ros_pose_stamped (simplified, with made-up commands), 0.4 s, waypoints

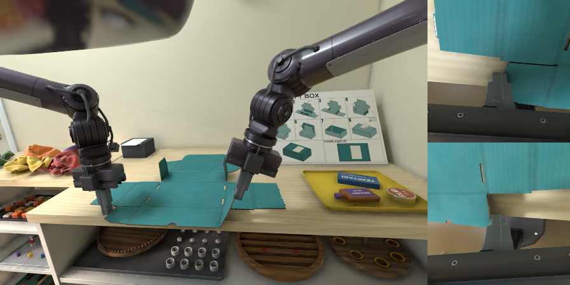R 367 -146 63, 1 33 -94, 1 -94 -33, 0. L 363 200 12, 1 1 -100, 1 -100 -1, 0. Base. Camera -59 -157 304, 95 14 -26, 13 -99 -5
right_pose: {position: {x: 0.3672, y: -0.1458, z: 0.0630}, orientation: {x: -0.986, y: -0.003, z: -0.008, w: 0.169}}
right_gripper: {position: 0.0000}
left_pose: {position: {x: 0.3634, y: 0.2004, z: 0.0122}, orientation: {x: -1.000, y: -0.004, z: -0.007, w: 0.003}}
left_gripper: {position: 0.0000}
base: {forward: 0.0000, left: 0.0000, turn_left: 0.000}

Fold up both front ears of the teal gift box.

right_pose: {position: {x: 0.3672, y: -0.0820, z: 0.0496}, orientation: {x: -0.985, y: -0.001, z: -0.009, w: 0.173}}
right_gripper: {position: 0.0002}
left_pose: {position: {x: 0.3638, y: 0.1991, z: 0.0116}, orientation: {x: -1.000, y: -0.005, z: -0.008, w: -0.003}}
left_gripper: {position: 0.0004}
